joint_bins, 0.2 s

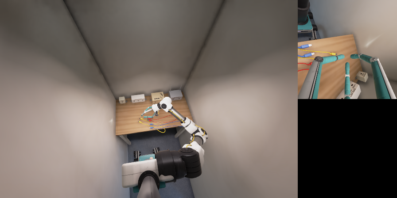R joints 25 39 -37 112 84 -74 -2, 469 -18 174, -7 75 -66, 72 50 49, 24, tips 0 -18 200, 16 9 200, -16 9 200. Torso joints 537. Base. Camera 41 -17 1226, 50 -7 -86, -14 -99 0

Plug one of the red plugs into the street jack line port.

107 130 150 123 127 127 126 35 128 128 128 128 128 128 128 128 128 128 128 128 128
